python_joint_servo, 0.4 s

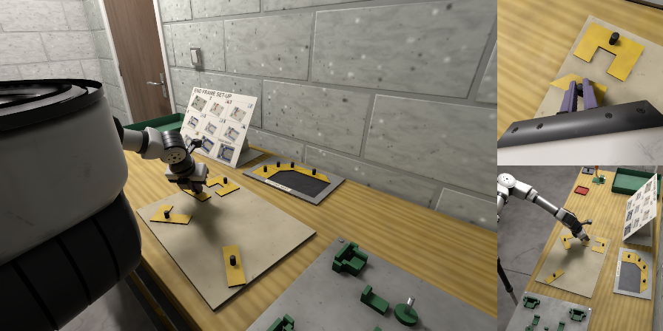R joints -102 99 114 111 120 45 -61, 614 417 35, 41 30 -86, 59 -81 0, 12. Torso joints 680. Base. Camera 251 -205 472, 61 64 -46, 71 -70 -3
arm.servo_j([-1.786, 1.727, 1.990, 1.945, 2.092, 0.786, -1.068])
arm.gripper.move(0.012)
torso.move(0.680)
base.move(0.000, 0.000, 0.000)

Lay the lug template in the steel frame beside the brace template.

arm.servo_j([-1.742, 1.795, 1.909, 1.952, 1.982, 0.845, -1.061])
arm.gripper.move(0.000)
